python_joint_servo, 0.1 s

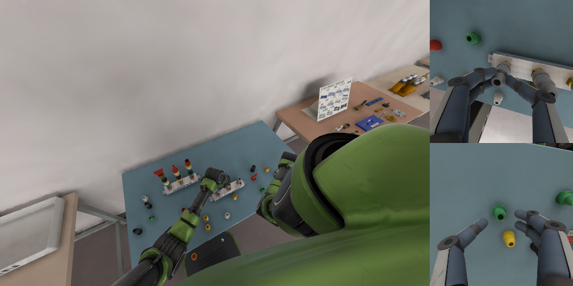R joints 60 9 75 -13 -54 -156, 306 -634 859, -3 13 -99, -18 97 13, 46, tips 0 -32 145, 12 31 146, -12 31 146. L joints -53 15 74 17 -65 144, 371 -188 904, -2 20 -98, 8 -98 -20, 12, tips 0 13 141, 12 -15 145, -12 -18 145. Torso joints 789. Base. Camera 101 -37 1787, 55 -26 -79, -43 -90 0
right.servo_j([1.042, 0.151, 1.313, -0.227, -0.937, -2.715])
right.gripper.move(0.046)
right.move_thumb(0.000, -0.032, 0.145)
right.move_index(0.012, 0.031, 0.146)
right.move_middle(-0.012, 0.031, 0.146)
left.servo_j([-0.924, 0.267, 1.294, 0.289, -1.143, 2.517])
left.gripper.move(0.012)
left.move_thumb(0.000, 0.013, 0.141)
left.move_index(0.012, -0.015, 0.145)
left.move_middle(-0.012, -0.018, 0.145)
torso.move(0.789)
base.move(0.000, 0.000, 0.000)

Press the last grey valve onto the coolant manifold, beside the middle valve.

right.servo_j([1.042, 0.152, 1.306, -0.227, -0.932, -2.714])
right.gripper.move(0.045)
right.move_thumb(0.000, -0.031, 0.145)
right.move_index(0.012, 0.029, 0.146)
right.move_middle(-0.012, 0.029, 0.146)
left.servo_j([-0.923, 0.266, 1.300, 0.290, -1.148, 2.517])
left.gripper.move(0.000)
left.move_thumb(0.000, -0.017, 0.123)
left.move_index(0.012, 0.010, 0.132)
left.move_middle(-0.012, 0.010, 0.132)
